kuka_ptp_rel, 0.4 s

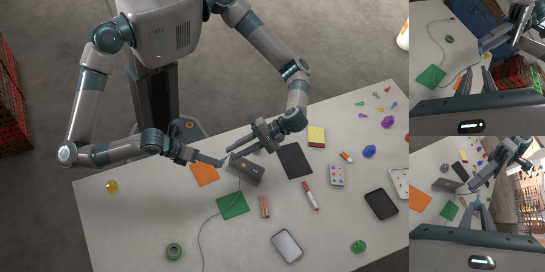R joints 43 41 -36 123 -111 65 -57, 613 -90 1180, 43 72 -55, 71 10 70, 21. L joints 57 27 -49 91 -75 78 2, 596 -12 1153, -22 -80 -56, -66 -29 69, 29. Torso joints 868. Base. Camera 1092 -483 2379, -43 29 -86, 51 86 4

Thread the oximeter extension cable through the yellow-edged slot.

R: PTP_REL {A1 -2.78, A2 0.40, A3 -1.46, A4 0.89, A5 -1.54, A6 -1.93, A7 -3.86}
R: GRIP(0.4)
L: PTP_REL {A1 -0.20, A2 -0.48, A3 -0.34, A4 -0.10, A5 -0.46, A6 -0.44, A7 0.05}
